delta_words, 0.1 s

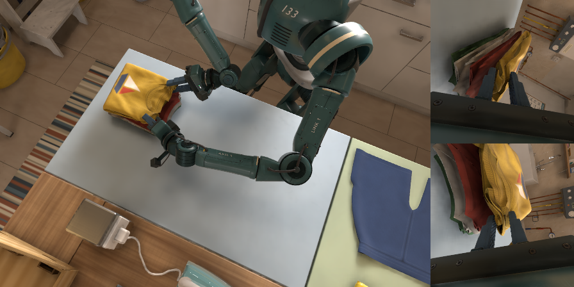R -125 894 567, -92 39 5, -38 -91 17, 24. L -194 893 436, -63 38 68, -37 -91 16, 24. Base. Camera 978, 2 93 37, 100 -2 0

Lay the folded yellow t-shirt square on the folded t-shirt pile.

R right 4 away 1 L right 2 near 3 tipaway 0 open 1
